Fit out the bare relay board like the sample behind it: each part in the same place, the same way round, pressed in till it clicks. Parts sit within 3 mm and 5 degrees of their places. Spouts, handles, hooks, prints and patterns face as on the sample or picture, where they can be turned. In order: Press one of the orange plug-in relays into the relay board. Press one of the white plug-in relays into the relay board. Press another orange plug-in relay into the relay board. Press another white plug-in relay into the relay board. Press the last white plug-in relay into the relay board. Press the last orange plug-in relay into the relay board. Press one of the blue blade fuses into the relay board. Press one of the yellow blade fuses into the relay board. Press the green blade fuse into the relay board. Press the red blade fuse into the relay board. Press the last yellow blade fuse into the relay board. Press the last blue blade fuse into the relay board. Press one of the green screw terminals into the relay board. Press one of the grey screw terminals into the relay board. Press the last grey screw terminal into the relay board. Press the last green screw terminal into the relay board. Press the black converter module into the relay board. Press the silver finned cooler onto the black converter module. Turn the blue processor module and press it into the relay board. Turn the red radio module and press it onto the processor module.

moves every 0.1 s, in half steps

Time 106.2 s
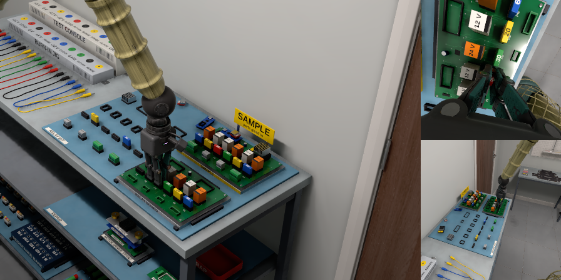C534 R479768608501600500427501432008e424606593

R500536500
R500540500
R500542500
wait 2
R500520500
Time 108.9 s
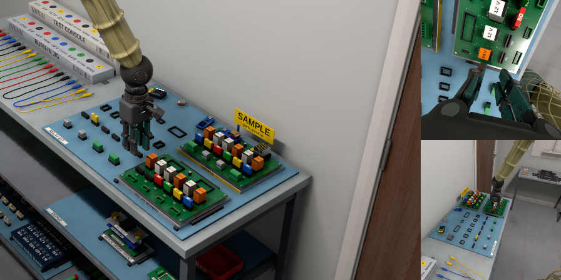C534 R461760634500600500427500432029e407598611

R436498596500498500500e454498563
R437500594e451500561
R437500594
R435498594
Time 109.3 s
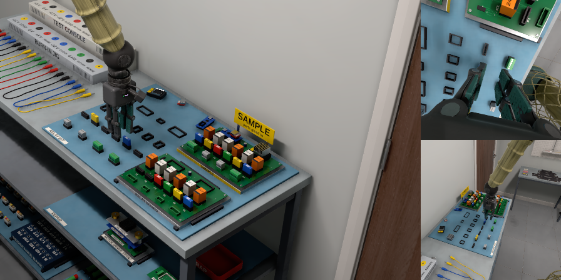C534 R447760654501600499427500431029e396598625

R435498594
R437500594
R439500593
R440502589
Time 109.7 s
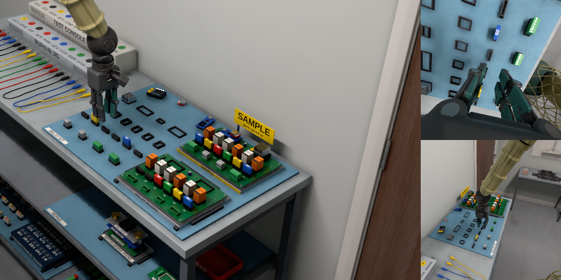C534 R433760674500600499427500431029e383600638

R447504578
R458508561
R475514538
R489518517
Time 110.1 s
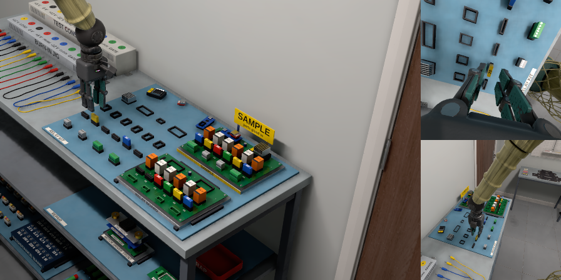C534 R424761687500600499428500431029e374603647

R497518503
R500512500
hold
hold
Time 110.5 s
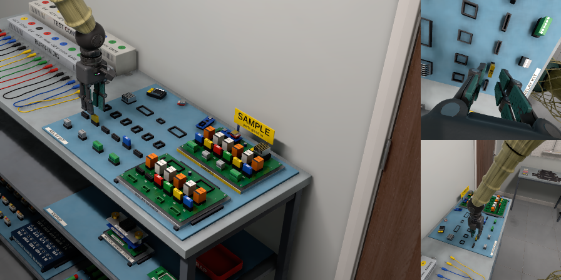C534 R424764688500600500427500431029e376605648

hold
R500518500500498500500
R500534500
R500538500500498500500
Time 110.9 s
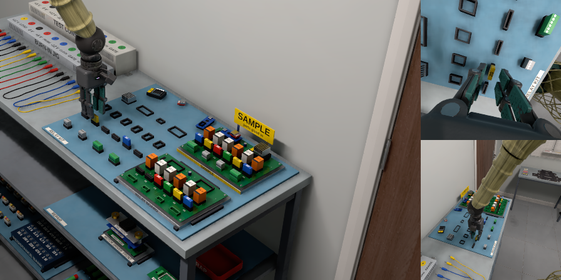C534 R424769688500600500428500431029e377607649

R500530500
R498518501
R498510501
hold
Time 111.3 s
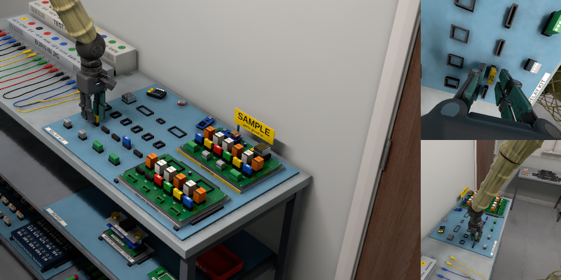C534 R424773689500600500428500430029e379610651

hold
R500498500500500500471
hold
R500500500
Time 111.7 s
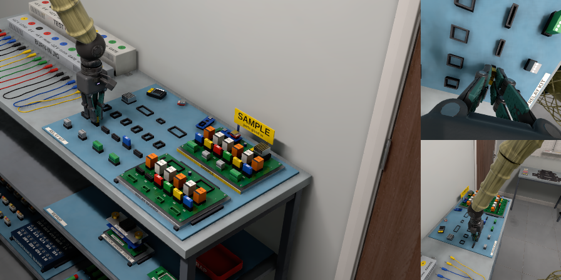C534 R424772689500600500428500430008e379610651

hold
R500496500
R499478498
R499456498
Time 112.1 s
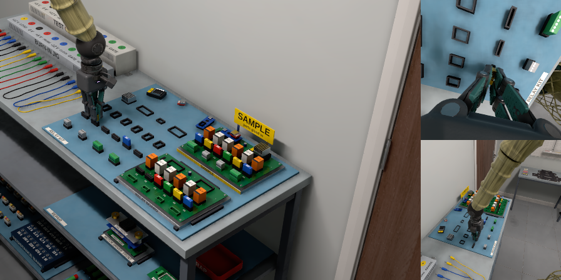C534 R424770688500600500428500430008e379609650

R502436495e485456469
R509430484e488452460
R526448459e504460456
R541470435
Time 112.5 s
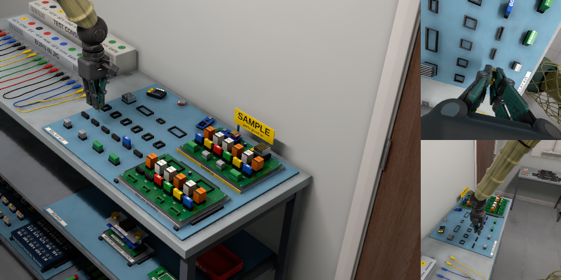C534 R427757682500600500428500430008e376600642

R554488418
R559496408
R561500407
R559500408500502500500
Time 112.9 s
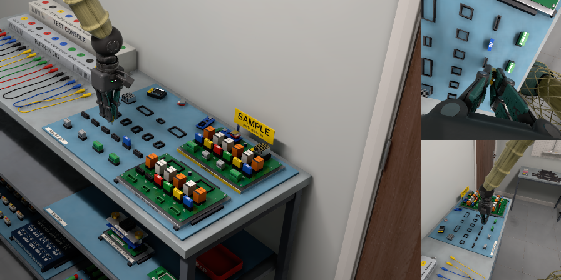C534 R440756663500600500428500430008e387596631

R558500406
R560500405
R560500405
R559500408
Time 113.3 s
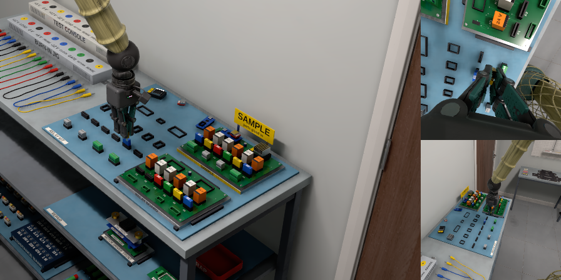C534 R454756643500600501428500431008e399595617

R559500408e546500437
R559498408e544500436
R557500408e540504438
R553504416e536508445
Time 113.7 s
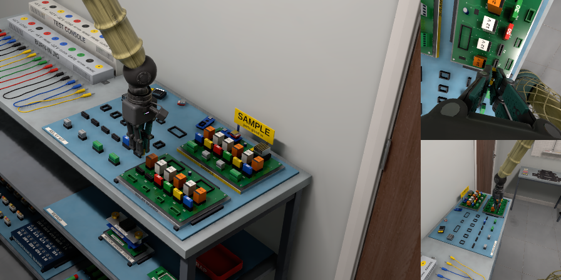C534 R467757623500600501428500431008e409596603

R541512435e532512459
R529516456e528514476
R515520476e521514493
R504518492e513514502
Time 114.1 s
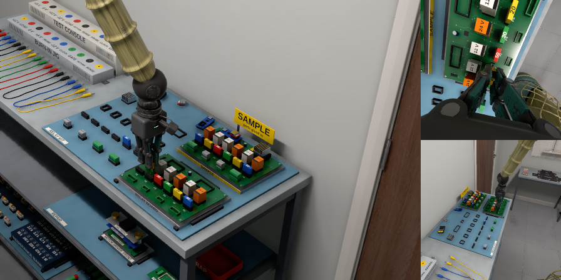C534 R472760615500600500428500431008e415598596

R498512501e506510504
R499506503e503506503
R498502501e503502501
Re502500499
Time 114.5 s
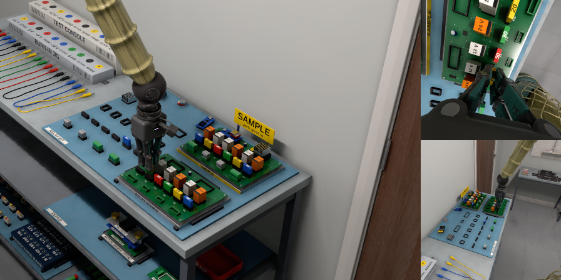C534 R472762615500600500428500431008e416600597

R498500501500502500500
hold
hold
R499512503
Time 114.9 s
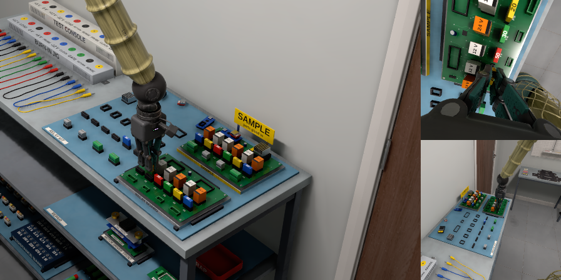C534 R472762615500600500427500431008e416600597

R499522503
R499522504
R500512506
R497506503
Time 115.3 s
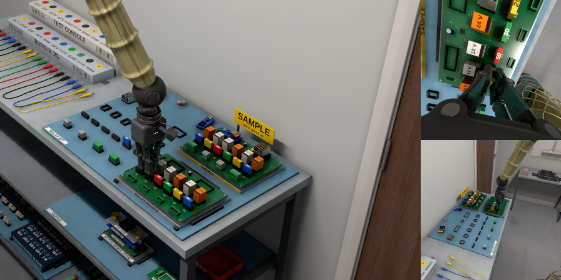C534 R472765615500600500427500432008e418602599

R494506500
R497508497
R501508496
R504508499
